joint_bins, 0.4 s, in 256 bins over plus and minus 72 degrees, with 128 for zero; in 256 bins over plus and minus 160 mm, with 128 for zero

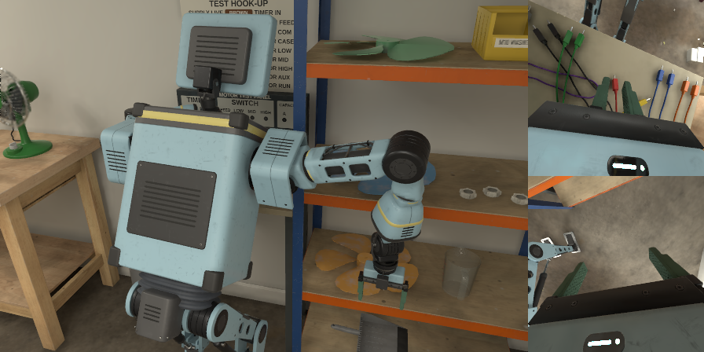R joints 50 116 -97 125 -126 19 -146, 104 -546 713, 0 -1 -100, 0 -100 1, 110. L joints 117 41 -95 94 121 -98 -111, 428 189 898, -56 -14 -81, -26 97 0, 24. Torso joints 380. Base. Camera -915 -597 1611, 83 34 -44, 37 -93 -3

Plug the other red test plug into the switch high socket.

128 127 128 127 128 128 128 255 134 141 126 153 116 150 166 55 129 128 128 128
